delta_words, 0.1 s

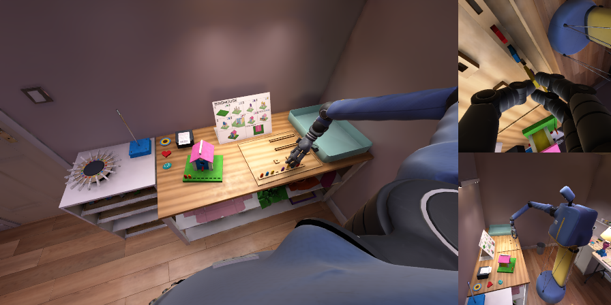R 362 816 603, -46 84 -28, -22 -41 -88, 0, tips 0 -10 175, 15 9 178, -15 5 176. Base. Head -22 50. Camera 907, 0 77 64, 100 1 0

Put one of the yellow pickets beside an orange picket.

R left 22 up 41 near 3 ccw 6 tipright 1 open 1t500505498i500493497m500499500 B500500500
